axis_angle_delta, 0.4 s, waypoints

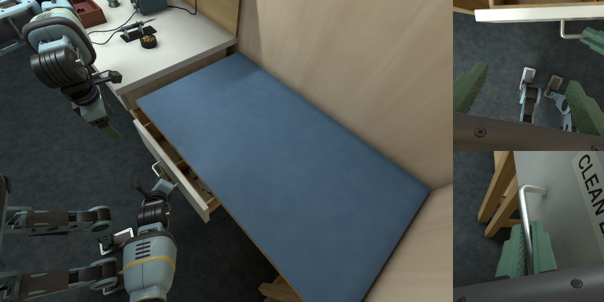R 414 74 720, 16 82 -55, 75 26 61, 10. L 342 194 925, 13 5 -99, 7 -100 -4, 88. Base. Camera 487 -290 1426, 24 47 -85, 93 -37 6

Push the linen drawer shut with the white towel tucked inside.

right position: 4.0 1.3 0.0; rotation: -0.13 -0.38 -0.92 1.2; gripper: 0.0
left position: 0.1 0.0 -0.1; rotation: -0.41 0.74 0.53 0.1
base: 0.0 0.0 0.0
